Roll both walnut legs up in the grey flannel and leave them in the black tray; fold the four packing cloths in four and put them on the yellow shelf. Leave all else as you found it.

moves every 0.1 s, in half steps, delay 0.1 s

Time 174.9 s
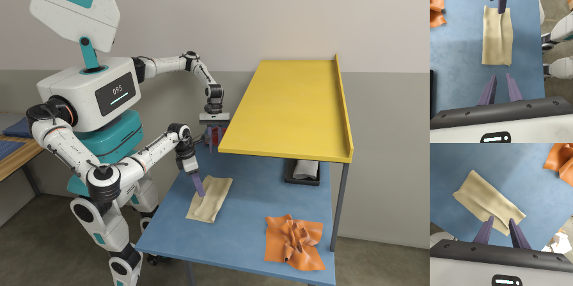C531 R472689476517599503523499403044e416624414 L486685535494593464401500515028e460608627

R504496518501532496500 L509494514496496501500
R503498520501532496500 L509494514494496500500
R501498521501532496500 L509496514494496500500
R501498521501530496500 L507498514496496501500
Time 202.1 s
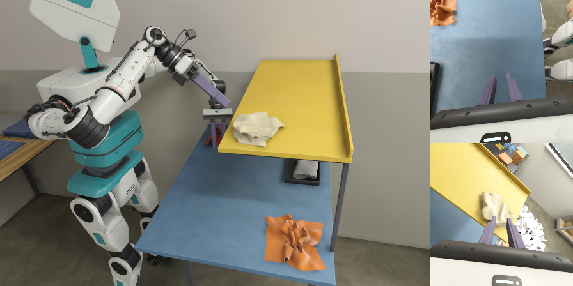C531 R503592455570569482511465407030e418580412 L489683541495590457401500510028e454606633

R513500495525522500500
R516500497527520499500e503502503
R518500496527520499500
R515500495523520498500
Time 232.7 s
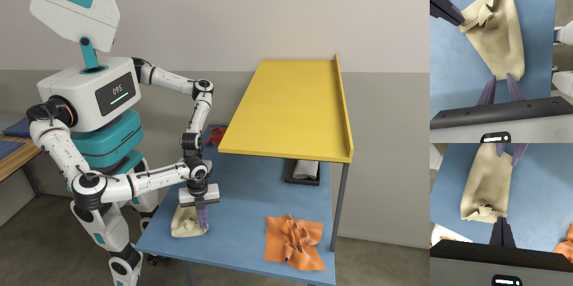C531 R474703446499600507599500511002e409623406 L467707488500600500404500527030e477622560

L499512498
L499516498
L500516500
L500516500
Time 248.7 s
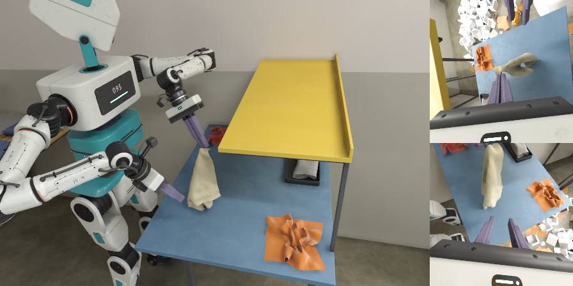C531 R458662441540585535565500424040e363611385 L480643480539585465416548523002e482593573

R509504507495508504500 L489542548503500509500e498514543
R508506510498508505500 L487542549503500509500
R508506510498508505500 L489540546505500509500
R510506509497506503500 L489540542505500509500
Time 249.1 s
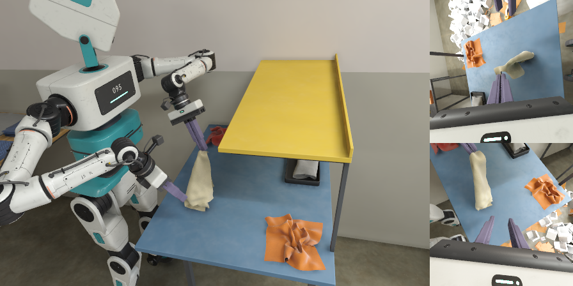C531 R460663443540587530560500420040e368612385 L478652491534588468412542523002e482597582

R510506511497506503500 L490540539506498511500
R511508513498508505500 L490540539504498511500
R511508513498508505500 L490540539503500509500
R512510515497508503500 L490540539505500509500
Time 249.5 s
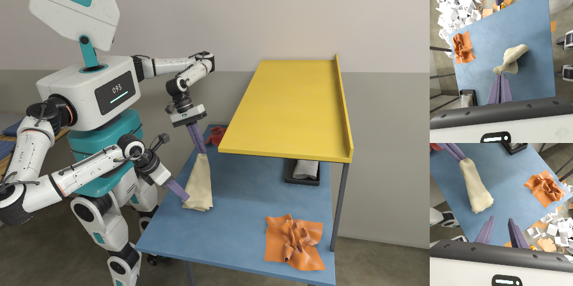C531 R462665445538589526556500417040e374613387 L476661500527592471409535524002e480601591

R512510517497508503500 L490540537506500511500
R513510519498508505500 L490540537504500511500
R514510521499508503500 L490540539503500509500
R514512523499506503500 L492538539505500509500
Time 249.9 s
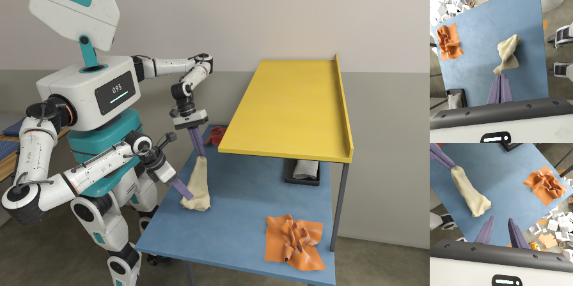C531 R464667448537590522551500414040e381615389 L474669507521594474407528525002e478605598

R512514523498506505500 L490538537505500509500
R514514523498508505500 L492538537503498509500
R514512523497508503494 L492540537504498511500
R514512523497508503500 L491538535504500511500
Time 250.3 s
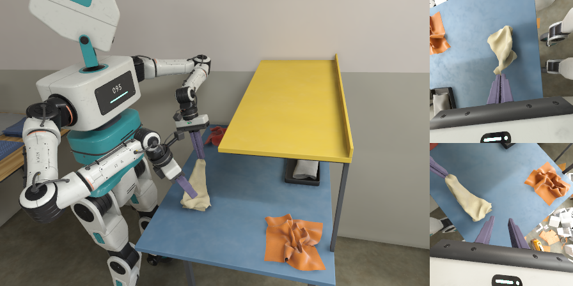C531 R467669453535592519546500411040e388618392 L472677515515596477406521526002e474608606

R514514523499508503500 L493536534505500509500
R515516524499508504500 L492534532503500508500
R513516525499510504500 L492534532503500508500e486502522
R516516526499510503500 L494534532503500508500e486500522
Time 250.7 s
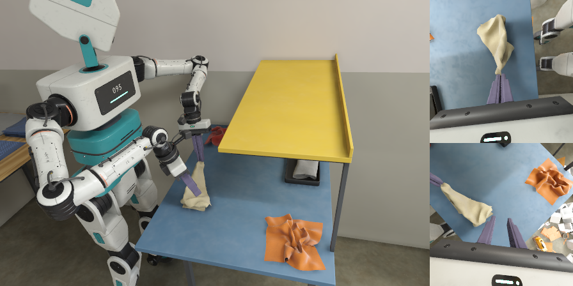C531 R471673459533593515540500408034e395620396 L470687524507598480404512526002e471610612

R516516526497510503500 L495534529503500508500
R516518528498510505500 L493534530503500508500
R517518530499510503500 L493532530503500508500
R514518527499510503500 L494530525501500508500
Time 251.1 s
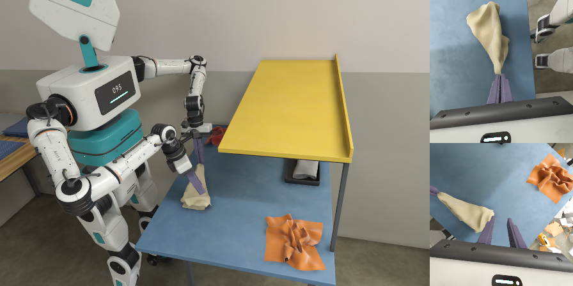C531 R474677465531594511533500405034e403623402 L469694531502598482404506526002e468611616

R512516523499508503500 L495526521501500508500
R508512518499506503500 L497520516
R507508513501504502500 L498512511501500502500
R503504508500502500500 L498504507501500502500
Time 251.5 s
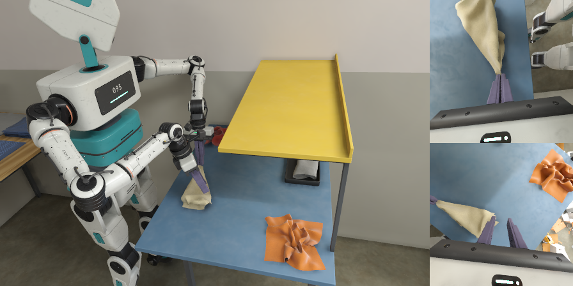C531 R477680470530595508527500404034e409625407 L468700535496598483403501526002e466612619

hold
L500500500
hold
hold
hold
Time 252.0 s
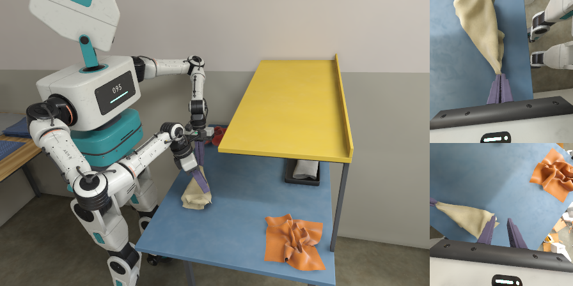C531 R477681471530595508526500403034e409625408 L467700536496598483403500526002e465612619

L500502500
L499504498
L500504500
L500502500
hold
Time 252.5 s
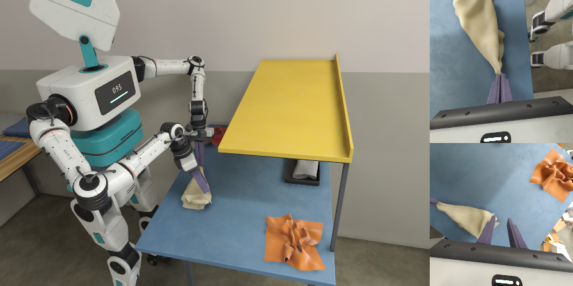C531 R477681471530595508526500403034e409625408 L467701536496598483403500526002e466612619

hold
R501502502499496503510
R501504504499490503500
R501506508497484503500
R499508509495480504500
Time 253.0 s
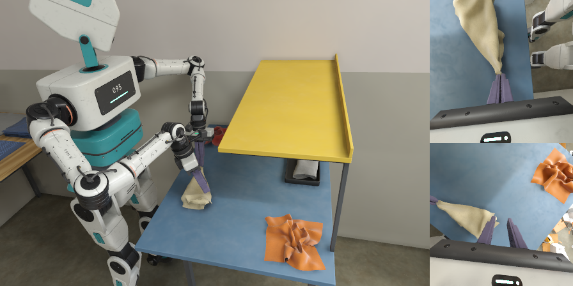C531 R477681471529595508529500404034e410625408 L467701536496598483403500526002e466612619

R498508511496478506500
R498508511496476506500
R498510511494474506500
R500510513494474506500
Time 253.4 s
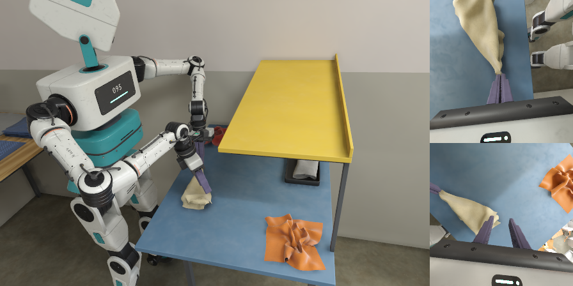C531 R477683473523597509544498410044e412624410 L467701536496598483403500526002e466612619

R500510513494476506500
R498508511493476505500e514490510
R498508511495474504500e515488512
R500510511496474506500
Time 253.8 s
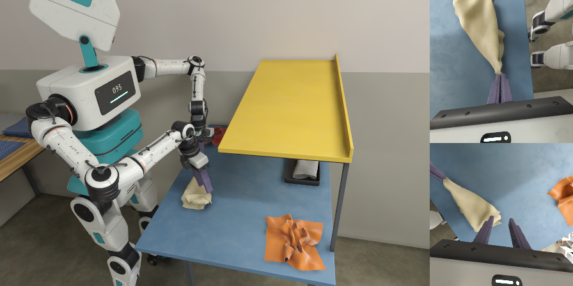C531 R477685476518598508559496419044e416623413 L467701536496598483403500526002e466612619

R500510511494476506500
R498510511494476506500
R498508511496474506500
R499508509496476506500
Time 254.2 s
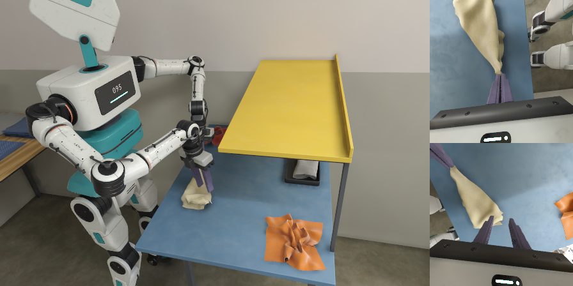C531 R476687478512599507573496432044e419622417 L467701536496598483403500526002e466612619

R500508511494476506500
R500510511494474506500
R498510511494474506500
R499510509493476505500
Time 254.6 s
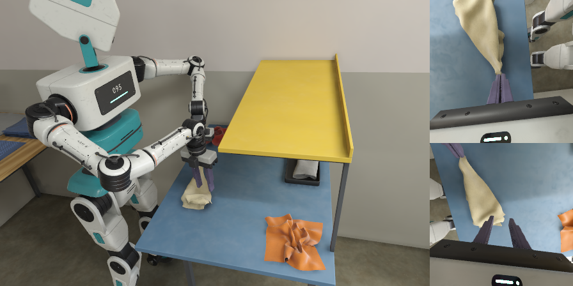C531 R476689481505600505587498450044e423621421 L467701536496598483403500526002e466612619

R499508509495478504500
R499506509495480504500
R500506506497486503500
R499504504499490503500
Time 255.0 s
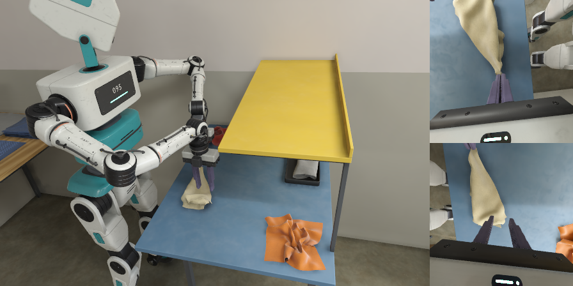C531 R476691483501600501594499466044e425620426 L467701536496598483403500526002e466612619

R501502502
hold
hold
hold
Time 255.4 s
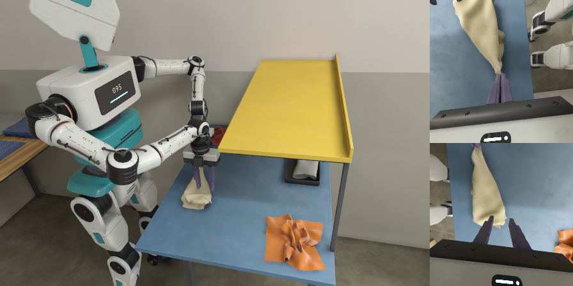C531 R476691483500600500595500470044e426620427 L467701536496598483403500526002e466612619

R500506500500500500493
R500514500
R500522500
R500528500
R499534498
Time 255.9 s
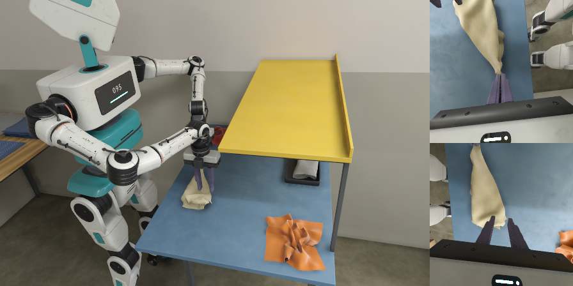C531 R476694483500600500595500470037e426622427 L467701536496598483403500526002e466612619

R500534500499498498500
R500530500
R500528500
R500522500
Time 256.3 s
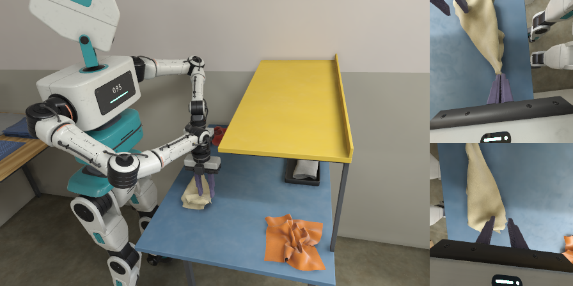C531 R476701483500600500596500471037e425625428 L467701536496598483403500526002e466612619

R500514500
R500508500
hold
hold
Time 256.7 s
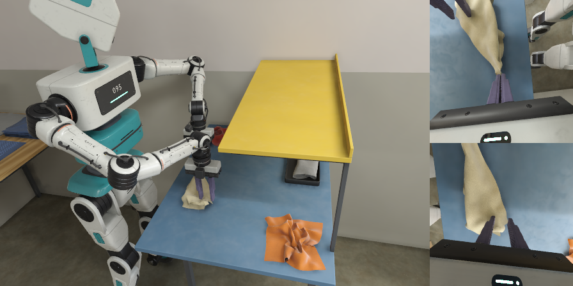C531 R476705483500600500596500471037e425627429 L467701536496598483403500526002e466612619

hold
R500500500500500500493
hold
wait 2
R500500500500500500492
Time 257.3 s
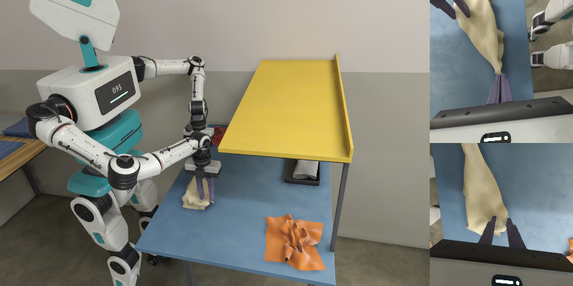C531 R476705483500600500596500471030e425627429 L467701536496598483403500526002e466612619

hold
hold
hold
R500500500500500500492
hold
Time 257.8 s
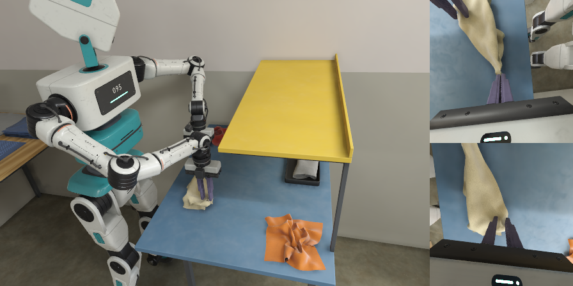C531 R476705483500600500596500471014e425627429 L467701536496598483403500526002e466612619

hold
hold
R500500500500500500493
R500500500500500500493
R500500500500500500495
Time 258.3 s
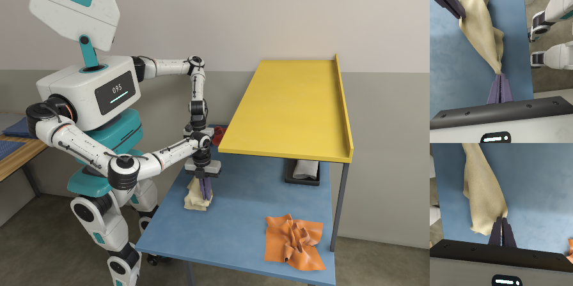C531 R476705483500600500596500471005e425627429 L467701536496598483403500526002e466612619

hold
hold
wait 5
R500498500
R500494500 L500498500
